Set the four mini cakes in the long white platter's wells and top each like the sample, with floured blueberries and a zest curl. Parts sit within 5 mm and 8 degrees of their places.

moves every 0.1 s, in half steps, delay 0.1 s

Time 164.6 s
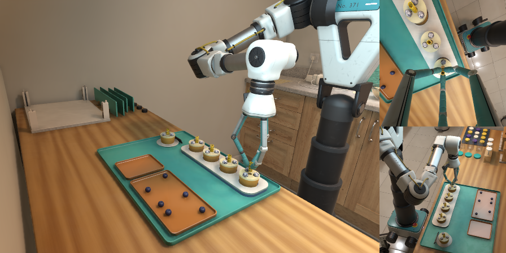C520 R547583405500600500594500467008t500490700i509505699m491506699e516524490

R501522502
R501518502
R503510500
Ri495498498
hold
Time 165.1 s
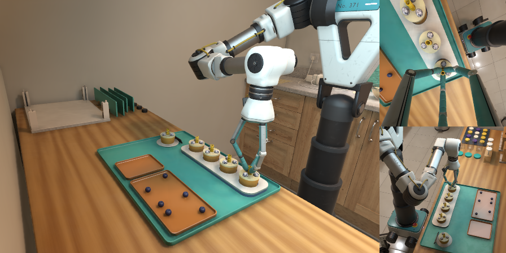C520 R547587406500600500594500467008t500490700i509505699m491506699e517525491

hold
Rt500503499i496498498m503498499
Rt500501500i499499500m501499500
Rt500499500i501500500m499500500
Rt500498500i501501500m499501500
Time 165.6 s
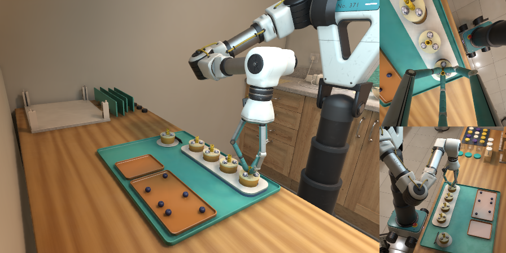C520 R547587406500600500594500467008t500490700i509505699m490506699e517525491

Rt500498500i502501500m498501500
Rt500497500i502501500m498501500
Rt500495500i504502500m496502500
Rm498501500
hold
R503500500
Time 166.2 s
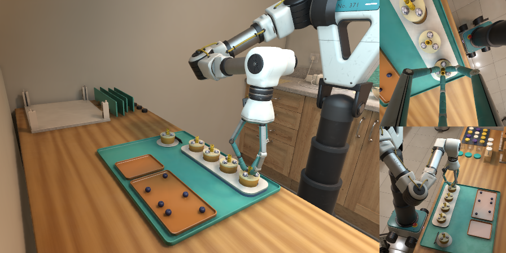C520 R547587406500600500594500467019t500484700i513508699m486508700e517525491

hold
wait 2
R502488499
R502478499
R503460497
R506446501t500498500i502501500m498501500e479462494
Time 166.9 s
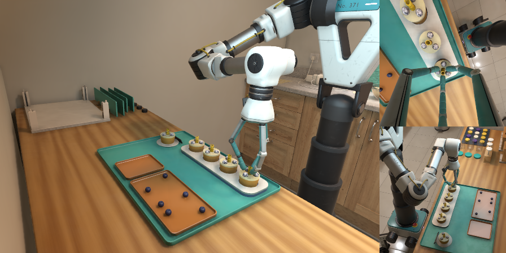C520 R547586406500600500594500467020t500484700i514508699m486508700e516525491

R511424504t500492500i507504500m493504500e464430491
R515404509t500487500i512507500m488507500e457410488
R525388515t500484500i515508500m485508500e453390487
R535382523t500483500i515509500m485509500e456384490
R537390527t500483500i515509500m485509500e462386492
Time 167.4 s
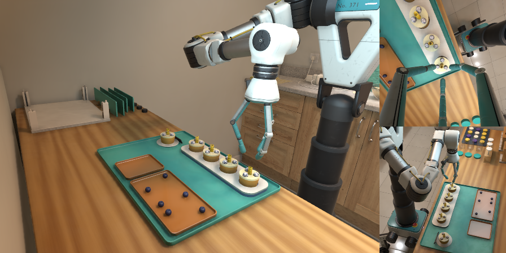C520 R549572406500600499594500467046t500470700i525515699m474515700e510513488

R537404527t500483500i515509500m485509500e474408493
R530426522t500485500i514508500m486508500
R523448515
R513470507
R508484504
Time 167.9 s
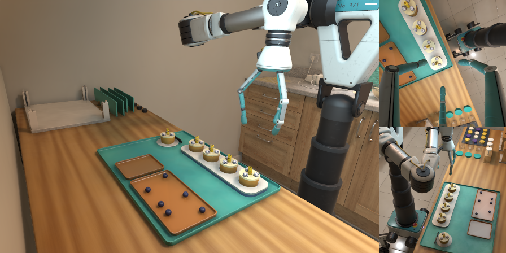C520 R555554411500600500594500467097t500445700i547528700m452528700e505496486

hold
hold
hold
hold
hold
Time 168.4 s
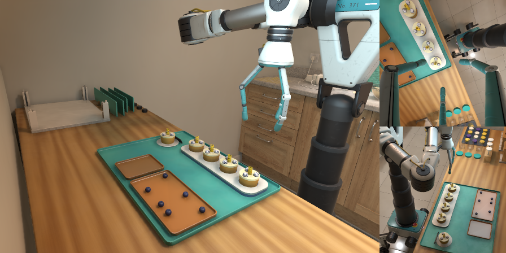C520 R555553411500600500594500467099t500444700i548528700m451528700e505495486

hold
hold
hold
hold
hold
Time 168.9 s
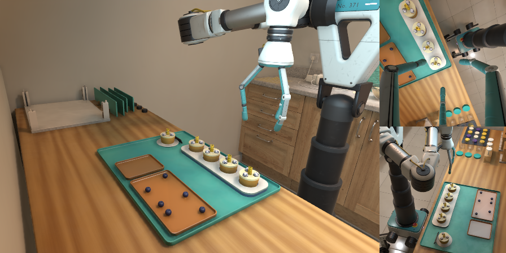C520 R555553411500600500594500467099t500444700i548528700m451528700e505495486

done
